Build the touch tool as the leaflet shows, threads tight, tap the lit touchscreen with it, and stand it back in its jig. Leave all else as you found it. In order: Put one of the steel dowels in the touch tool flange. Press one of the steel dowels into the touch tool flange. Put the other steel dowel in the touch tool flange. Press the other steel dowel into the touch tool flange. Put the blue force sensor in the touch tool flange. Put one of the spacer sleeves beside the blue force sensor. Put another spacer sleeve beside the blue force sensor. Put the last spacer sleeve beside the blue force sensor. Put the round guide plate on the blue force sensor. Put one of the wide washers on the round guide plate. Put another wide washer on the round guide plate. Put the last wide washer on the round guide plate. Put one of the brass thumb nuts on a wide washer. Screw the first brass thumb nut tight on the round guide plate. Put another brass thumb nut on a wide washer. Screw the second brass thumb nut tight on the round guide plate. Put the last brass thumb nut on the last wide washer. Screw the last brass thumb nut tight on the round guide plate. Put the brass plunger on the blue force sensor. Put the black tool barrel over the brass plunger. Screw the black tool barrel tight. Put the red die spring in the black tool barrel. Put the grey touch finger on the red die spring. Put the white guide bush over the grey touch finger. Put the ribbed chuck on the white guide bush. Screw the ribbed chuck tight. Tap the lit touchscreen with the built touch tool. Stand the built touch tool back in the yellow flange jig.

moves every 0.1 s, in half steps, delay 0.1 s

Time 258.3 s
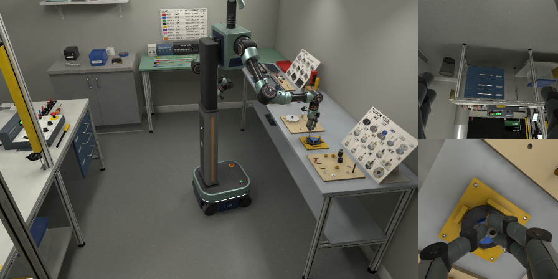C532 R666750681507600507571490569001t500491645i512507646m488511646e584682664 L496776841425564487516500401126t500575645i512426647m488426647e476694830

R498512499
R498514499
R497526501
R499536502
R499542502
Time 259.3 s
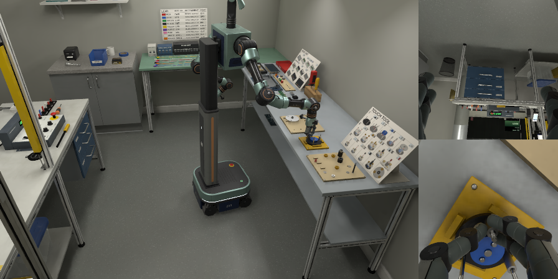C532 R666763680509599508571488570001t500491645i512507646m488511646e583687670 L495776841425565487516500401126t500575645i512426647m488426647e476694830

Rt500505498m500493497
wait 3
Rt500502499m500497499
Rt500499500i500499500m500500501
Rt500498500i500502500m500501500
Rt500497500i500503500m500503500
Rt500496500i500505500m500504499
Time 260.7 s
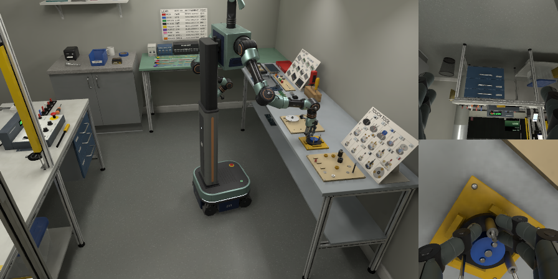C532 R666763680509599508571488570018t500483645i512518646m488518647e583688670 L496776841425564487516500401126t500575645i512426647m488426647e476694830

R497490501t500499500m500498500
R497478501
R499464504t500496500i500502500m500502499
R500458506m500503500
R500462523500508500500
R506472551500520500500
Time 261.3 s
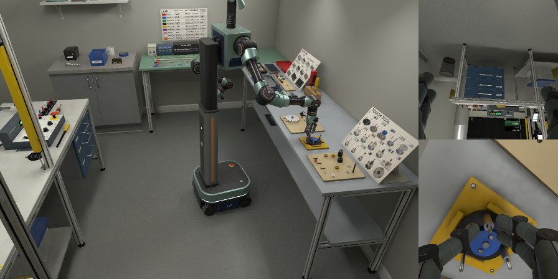C532 R666756681510599508571488569022t500479645i512519647m488519646e583685667 L496776841425564487516500401126t500575645i512426647m488426647e476694830

R510484586499530502500i500501500
R513490615499540502500
R516496630499548504500
R519500636499550504500
R519502640499550504500
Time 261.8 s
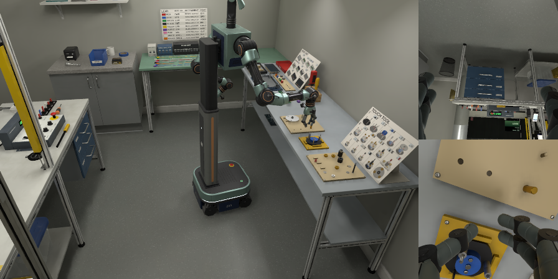C532 R669754706510599504590490542024t500479645i512520647m488520647e587698689 L496776841425565487516500401126t500575645i512426647m488426647e476694830

R517504639499550502500
R516506637501550503500
R516510632501550503500
R515512622501544503500
R513514604499538502500
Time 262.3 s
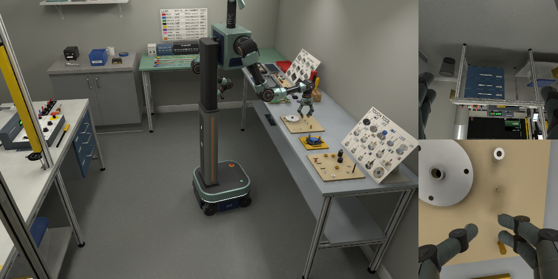C532 R674756742507600500600493499024t500479645i512520647m488520647e594702723 L496776841425564487516500401126t500575645i512426647m488426647e476694830

R508512575500528500500
R505510553500520500500
R502510530500512500500
R502510520503506499500
R500506506503504499500
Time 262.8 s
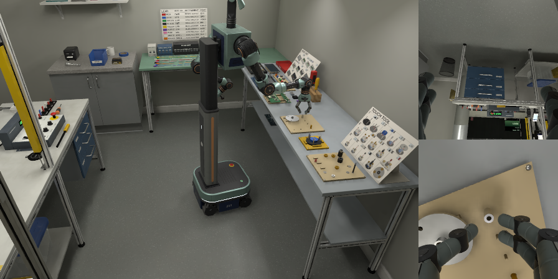C532 R676759758506600498598494479024t500479645i512520647m488520647e597699734 L496776841425564487516500401126t500575645i512426647m488426647e476694830

R499502502
R498500499500500500500
R498498499
hold
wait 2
R499498497
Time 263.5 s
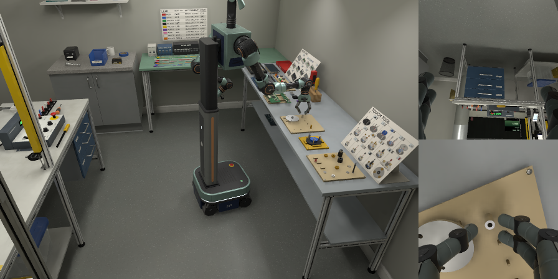C532 R676760758506600499597494478024t500479645i512520647m488520647e597699734 L496776841425564487516500401126t500575645i512426647m488426647e476694830

R499498496
hold
hold
hold
R498510499
R498520499
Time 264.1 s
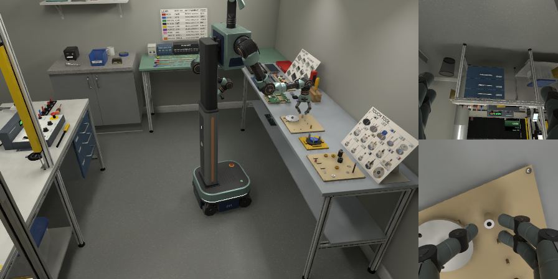C532 R676761758506600499597493478024t500479645i512520647m488520647e597699734 L496776841425564487516500401126t500575645i512426647m488426647e476694830

R498524499
R498518499
R498510499
hold
hold
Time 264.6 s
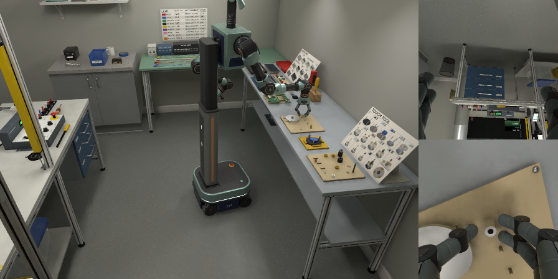C532 R676765758506600499597494478024t500479645i512520647m488520647e597698734 L496776841425564487516500401126t500575645i512426647m488426647e476694830

Rt500503500i500496500m500496500
Rt500504500i500495500m500495500
Ri500495500m500495500
Rt500504501i500495500m500495500
Rt500504501i500495500m500495500
Rt500504500i500495500m500495500
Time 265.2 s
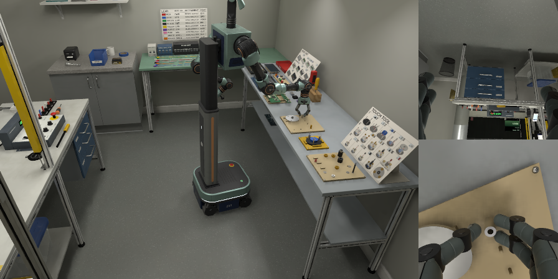C532 R676765758506600499597494478012t500484646i512513647m488513647e597699734 L496776841425564487516500401126t500575645i512426647m488426647e476694830

Rt500506500i500495500m500495500
Rt500506500i500495500m500495500
Rt500505500i500495500m500495500
Rt500502499i500498499m500498499
Rt500505497i500496498m500496498
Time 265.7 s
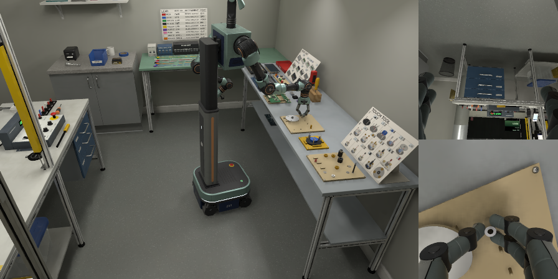C532 R676765758506600499597494478004t500488646i512509648m488509647e597699734 L495776841425564487516500401126t500575645i512426647m488426647e476694830

Rt500508496i500494497m500494497
Rt500509496
Rt500509496i500493497m500493497
hold
Rm500492497
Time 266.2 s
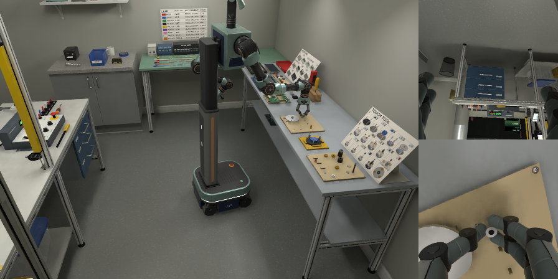C532 R676765758506600499597494478001t500490645i512507646m488509647e597699734 L496776841425564487516500401126t500575645i512426647m488426647e476694830

Ri500496499
R498496499
R498484499
R498472495500502500500
R496468480
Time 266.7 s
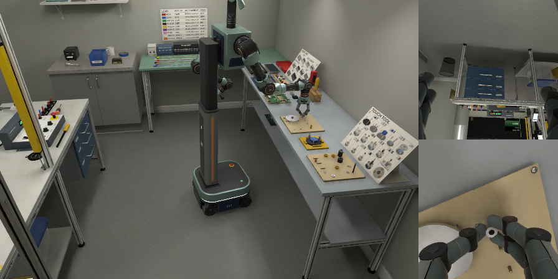C532 R676762758506600499597494478001t500490645i512507646m488509647e597699734 L496776841425564487516500401126t500575645i512426647m488426647e476694830

R494470456498506499500
R492470419498510499500
R488470388500512500500
R486470364500514500500
R485474359500516500500
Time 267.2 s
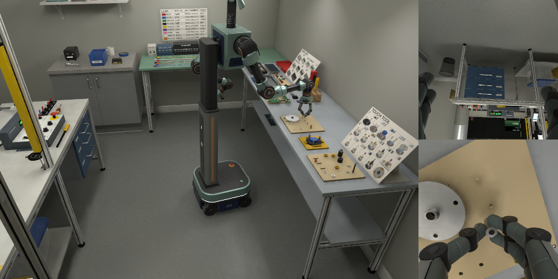C532 R674755736507600498595493470001t500490645i512507646m488509647e593702717 L496777841425564487516499401126t500575645i512426647m488426647e476694830

R486476358501516498500
R486478358501516498500
R485480355498516499500
R485482359498516499500
R485484359500516500500
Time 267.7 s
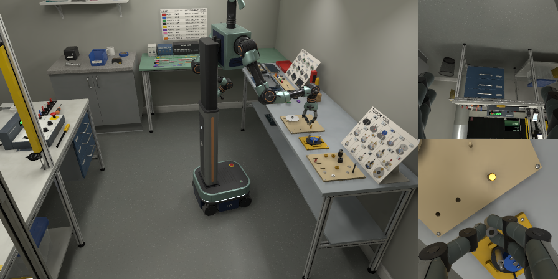C532 R671750699508600496590492456001t500490645i512507646m488509647e589694684 L496776841425564487516500401126t500575645i512426647m488426647e476694830

R485486359501516498500
R486490377499514497500
R488494399498512499500
R491498427500510500500
R494500451500506500500t500507497i500496498m500491496
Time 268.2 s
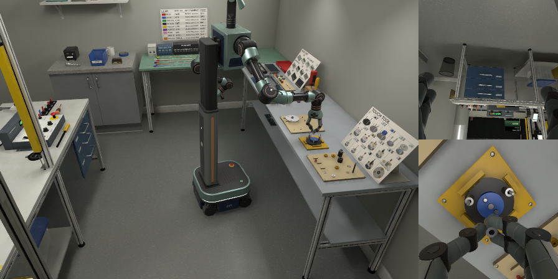C532 R669748669508600495584491446001t500490645i512507646m488509647e586680664 L495776840425565487516500401126t500575645i512426647m488426647e476694830

R495504471498504499500
R497504484
R498504495
hold
R497498501
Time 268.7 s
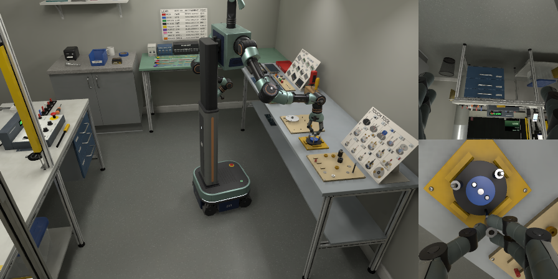C532 R668750664508600494583490445000t500490645i512507646m488508647e585678662 L496776841425564487516500401126t500575645i512426647m488426647e476694830

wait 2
R499502504
R499506504498500499500
R499510504
R499514502
R497526501
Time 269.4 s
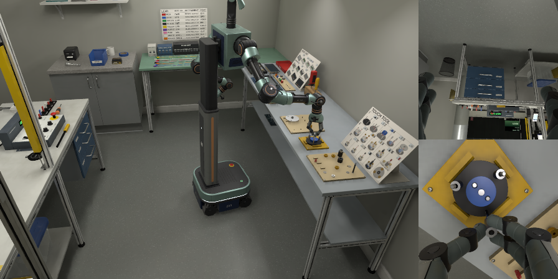C532 R668752665508599494583490445000t500490645i512507646m488508647e585680664 L496776841425564487516500401126t500575645i512426647m488426647e476694830

R497536501
R497540501
R499540502
R499528502
R499516502
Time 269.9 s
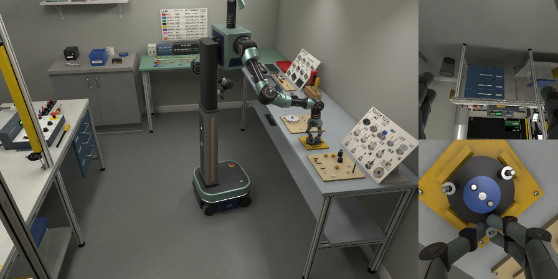C532 R668761665508600494583490445000t500490645i512507646m488508647e586685669 L496776841425565487516500401126t500575645i512426647m488426647e476694830

hold
R497500501
hold
hold
Rt500504499i500499500m500495498
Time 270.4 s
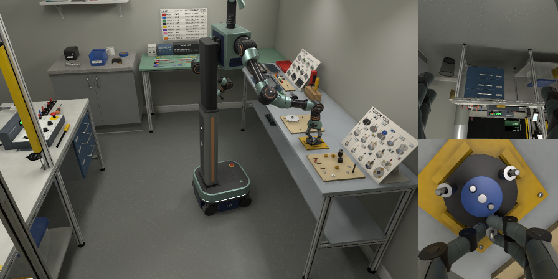C532 R668763665508599494583490445000t500490645i512506646m488508647e586685669 L495776841425564487516500401126t500575645i512426647m488426647e476694830

Rt500499500i500499500m500499500
Rt500499500i500502500m500502500
Rt500498500i500503500m500503500
Rt500497500i500505500m500504500
Rt500493500i500509501m500507500
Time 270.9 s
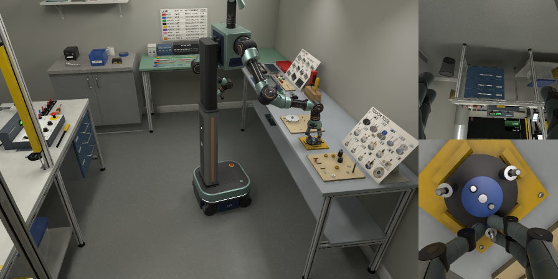C532 R668763665508599494583490445005t500487646i512508645m488512647e586685669 L496776841425564487516500401126t500575645i512426647m488426647e476694830

Rt500495499i500511501m500507499
Rt500497500i500509501
Ri500504500m500502500
Ri500500501
R497494501i500499500
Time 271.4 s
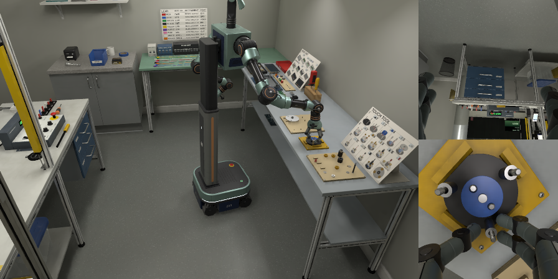C532 R668763665508599494583490445019t500482645i512518646m488518646e586685670 L496776841425564487516500401126t500575645i512426647m488426647e476694830

R497488501m500499500
R497478501
R500466500
R499460502t500491500i500508500m500508500
R498464506500498500500t500483500i500517500m500517500
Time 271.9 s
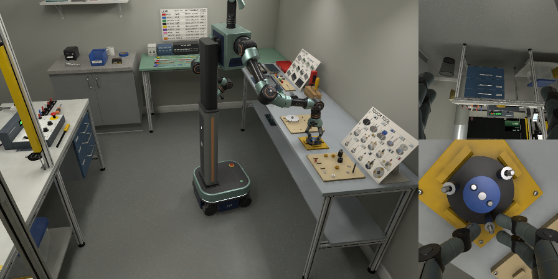C532 R668757665508599494583490445020t500481646i512518646m488518647e586683666 L496776841425564487516500401126t500575645i512426647m488426647e476694830

R495472513500496500500t500476500i500524500m500524500
R495482528501494503500t500473500i500527500m500527500
R493488546501490503500t500472500i500528500m500528500
R491492563502486501500t500477500i500525500m500525500
R487496576501484503500t500484499
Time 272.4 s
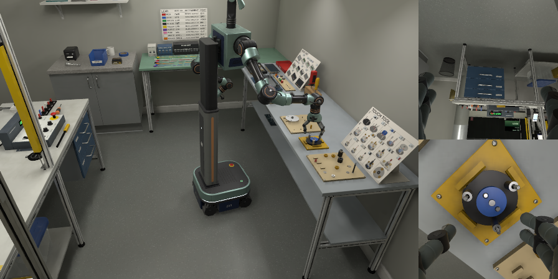C532 R667753673508600495587491451096t500443646i512556647m488556647e584683666 L496776841425564487516500401126t500575645i512426647m488426647e476694830

R488496585501482503500m500508499
R487498593501480503500
R487500593501478503500t500499500
R485504592501478503500
R486504590501480503500
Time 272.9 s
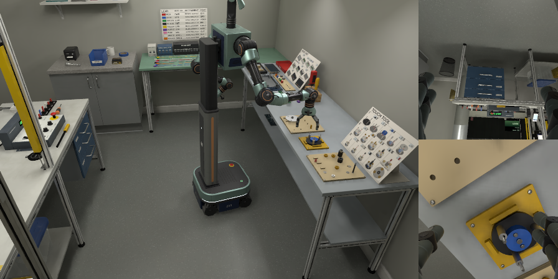C532 R663753696506600497594493467112t500435645i512563647m488564647e583693678 L496776841425564487516500401126t500575645i512426647m488426647e476694830

R487504593501480503500
R486504595501480504500
R485506592501480504500
R486506590501480503500
R486508590501480503500
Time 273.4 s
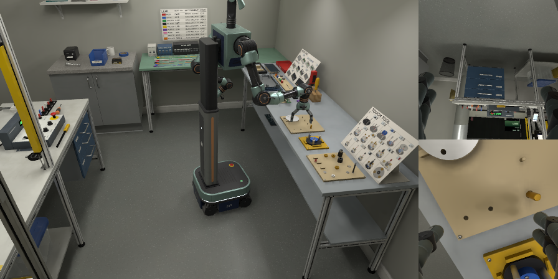C532 R660755720504600499599496484112t500435646i512563647m488564647e582703698 L496776841425564487516500401126t500575645i512426647m488426647e476694830

R488510591501480503500
R487510587501480504500
R486512582499480504500
R488510572499484502500
R490510560500486500500
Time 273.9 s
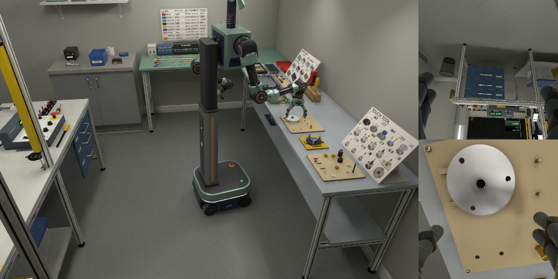C532 R657758742501600499600499502112t500435646i512563647m488564647e581707719 L496776841425564487516500401126t500575645i512426647m488426647e476694830

R493510546502490501500
R494508536501492503500
R496506524500494500500
R497506516500496500500
R496506511
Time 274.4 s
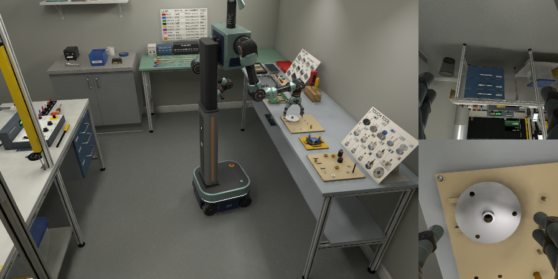C532 R656761750500600499600500509112t500435646i512563647m488564647e580707727 L496776841425564487516500401126t500575645i512426647m488426647e476694830

R497506508500498500500
hold
hold
hold
R499516496
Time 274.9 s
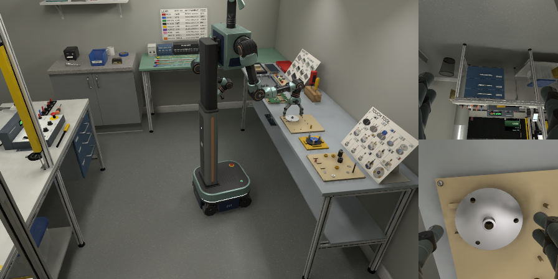C532 R655762752500600499600500510112t500435646i512563647m488564647e580707728 L496776841425564487516500401126t500575645i512426647m488426647e476694830

R502532494502498501500
R501534496
R501526498
hold
R497504501
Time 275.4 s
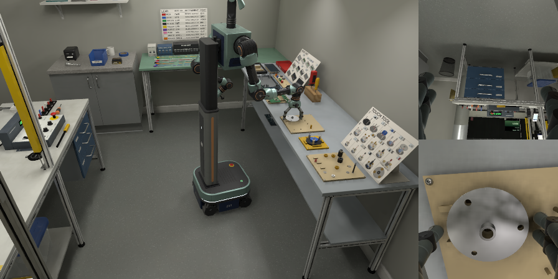C532 R656769751499600500599501510112t500435646i512563647m488564647e580706727 L496776841425564487516500401126t500575645i512426647m488426647e476694830

hold
Rt500506500i500496500m500495500
hold
Rm500495500
Ri500496500m500495500
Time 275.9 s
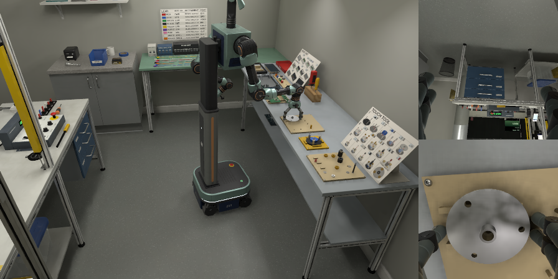C532 R656769751500600500599500510102t500440646i512560647m488559646e580706727 L496776841425564487516500401126t500575645i512426647m488426647e476694830

Rt500501500i500496500m500495500
Rt500502500i500496500m500495500
Rt500503500i500496500m500495500
Rt500503500i500496500m500499500
Rt500498500i500496500
Rt500500501i500499500m500498500
Rt500507501i500496501m500493501
Rt500515501i500490501m500488501
Rt500520500i500486501m500485501
Rt500518500
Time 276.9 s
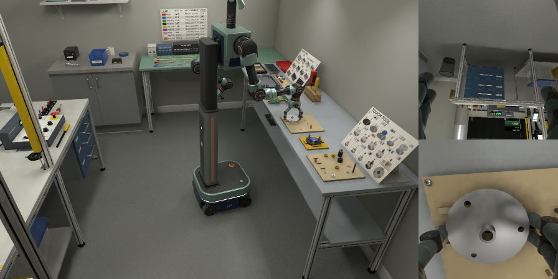C532 R656769751500600500599500510093t500444646i512554647m488554647e580706727 L496776841425564487516500401126t500575645i512426647m488426647e476694830

Rt500518500i500485500m500484500
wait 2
R499488497t500518500
R501478490
R507470467
R513468439
R518468405
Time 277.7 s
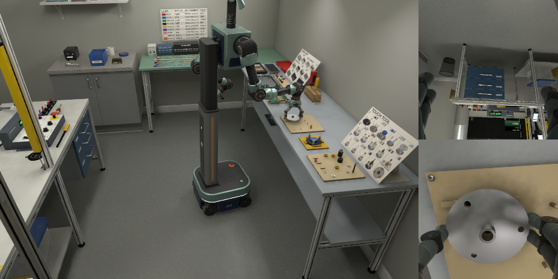C532 R657765747500600500599500510093t500443646i512553647m488553646e581706722 L496777841425564487516499401126t500575645i512426647m488426647e476694830

R523468379
R527470367
R527472366
R528474364
R527476367
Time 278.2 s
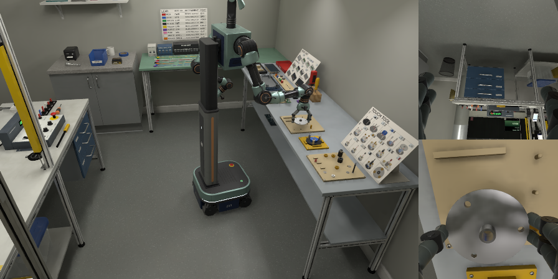C532 R664758715500600500599500511093t500443646i512553647m488553646e587700694 L496776841425564487516500401126t500575645i512426647m488426647e476694830

R526478363
R527480367
R523486383
R519492403
R512498430
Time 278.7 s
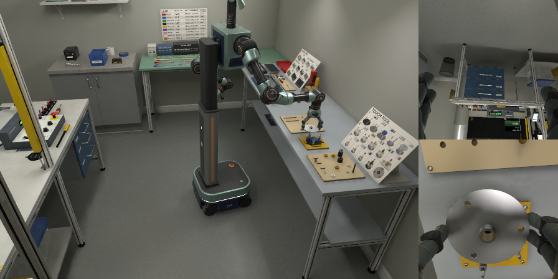C532 R671754683499600501599501510093t500443646i512553647m488553646e593687676 L496776840425564487516500401126t500575645i512426647m488426647e476694830

R508498452
R505502474
R501504485
R499502496
hold
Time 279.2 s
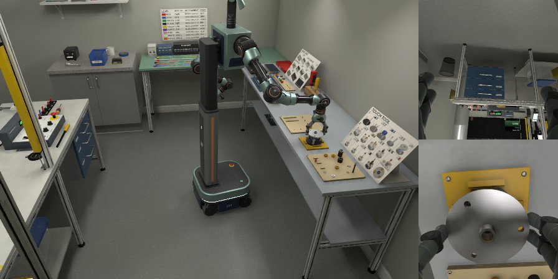C532 R673755673499600500599501511093t500443646i512553647m488553646e595685675 L496776841425564487516500401126t500575645i512426647m488426647e476694830

hold
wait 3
R497496503
hold
R497496503
hold
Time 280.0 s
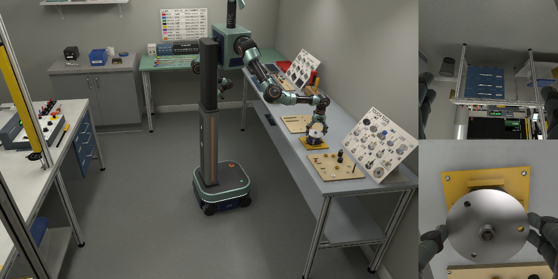C532 R673755673500600500599500511093t500443646i512553647m488553646e595685675 L496776841425564487516500401126t500575645i512426647m488426647e476694830

hold
R497502501
R497508501498502499500
R497510501
R499512502
R499512502
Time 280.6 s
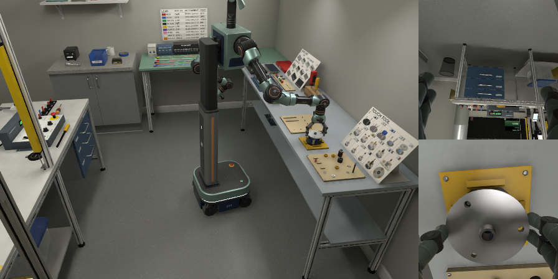C532 R673757673500600499600500510093t500443646i512553647m488553646e595686676 L496776841425564487516500401126t500575645i512426647m488426647e476694830

R497512501
R498510499
R498508499
R497504501
hold
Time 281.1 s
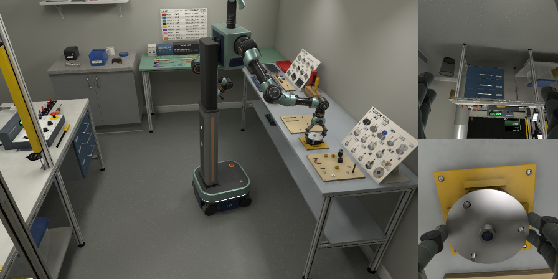C532 R673761673500600500600500510093t500443646i512553647m488553646e595687678 L496776841425564487516500401126t500575645i512426647m488426647e476694830

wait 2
Rt500509501i500493501m500492501
Rt500499500i500500501m500500501
Rt500499500i500502500m500502500
Rt500498500i500502500m500503500
Rt500497500i500503500m500503500
Rt500495500i500505500m500506500
Rt500497500
